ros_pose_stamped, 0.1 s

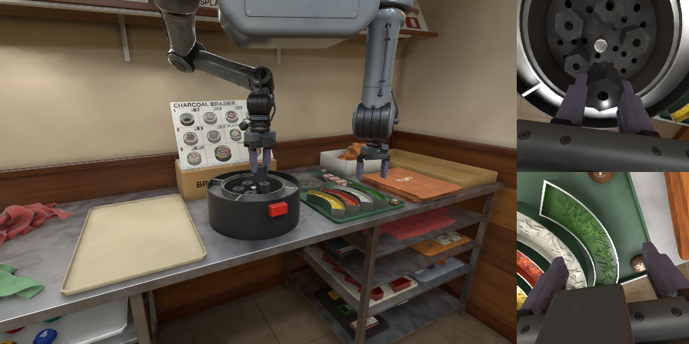R 300 -421 103, 0 0 -100, 2 -100 0, 94. L 194 48 193, 0 0 -100, 37 -93 0, 38. Base. Camera -655 164 448, 95 -12 -30, -13 -99 -1
right_pose: {position: {x: 0.2997, y: -0.4207, z: 0.1029}, orientation: {x: 1.000, y: 0.011, z: 0.000, w: 0.002}}
right_gripper: {position: 0.0940}
left_pose: {position: {x: 0.1936, y: 0.0479, z: 0.1930}, orientation: {x: -0.982, y: -0.187, z: 0.000, w: 0.002}}
left_gripper: {position: 0.0375}
base: {forward: 0.0000, left: 0.0000, turn_left: 0.000}

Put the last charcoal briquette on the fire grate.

right_pose: {position: {x: 0.2997, y: -0.4200, z: 0.1026}, orientation: {x: 1.000, y: 0.011, z: 0.000, w: 0.002}}
left_pose: {position: {x: 0.1905, y: 0.0305, z: 0.1631}, orientation: {x: -0.986, y: -0.168, z: 0.000, w: 0.001}}
left_gripper: {position: 0.0276}
